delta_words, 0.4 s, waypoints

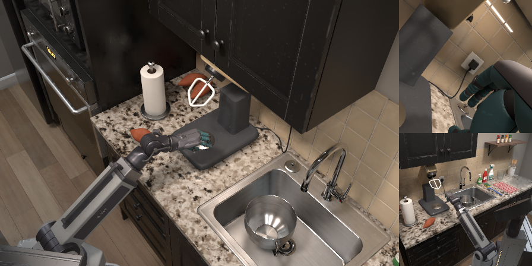R 15 1273 1130, 54 82 22, 76 -58 29, 38, tips 15 21 122, 21 74 123, 4 74 123, -13 74 119, -28 77 107. Camera 2321, 0 73 68, 100 0 0

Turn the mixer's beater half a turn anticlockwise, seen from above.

R left 78 up 47 away 72 tipaway 2 cw 1 tipright 8 open 1t500500500i500500500m500499500r500500500l500500500
